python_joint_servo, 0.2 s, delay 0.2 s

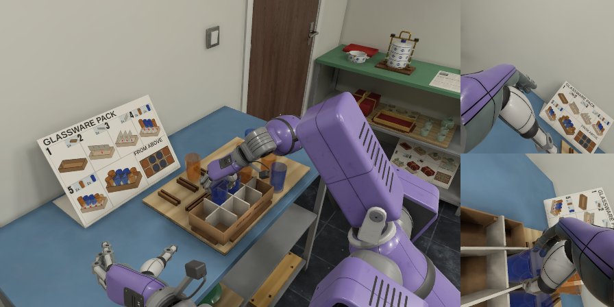R joints 140 42 -85 113 70 -76 25, 571 -93 119, 23 -27 -93, 75 66 0, 50, tips 15 13 124, 24 78 126, 6 77 125, -10 42 56. L joints 55 70 37 119 87 -71 83, 484 338 317, 52 -79 -33, -84 -54 -5, 96, tips 15 12 123, 21 -106 124, 4 -106 125, -13 -107 122. Torso joints 248. Base. Camera 152 630 815, 39 -73 -56, -87 -49 3
right.servo_j([2.446, 0.736, -1.482, 1.966, 1.215, -1.319, 0.443])
right.gripper.move(0.050)
right.move_thumb(0.015, 0.013, 0.124)
right.move_index(0.024, 0.078, 0.126)
right.move_middle(0.006, 0.077, 0.125)
right.move_ring(-0.010, 0.042, 0.056)
left.servo_j([0.957, 1.221, 0.644, 2.074, 1.524, -1.245, 1.447])
left.gripper.move(0.096)
left.move_thumb(0.015, 0.012, 0.123)
left.move_index(0.021, -0.106, 0.124)
left.move_middle(0.004, -0.106, 0.125)
left.move_ring(-0.013, -0.107, 0.122)
torso.move(0.248)
base.move(0.000, 0.000, 0.000)

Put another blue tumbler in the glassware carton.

right.servo_j([2.430, 0.739, -1.488, 1.974, 1.197, -1.310, 0.450])
right.gripper.move(0.035)
right.move_thumb(0.015, 0.021, 0.123)
right.move_index(0.024, 0.074, 0.125)
right.move_middle(0.006, 0.073, 0.124)
left.servo_j([0.957, 1.220, 0.644, 2.074, 1.524, -1.246, 1.447])
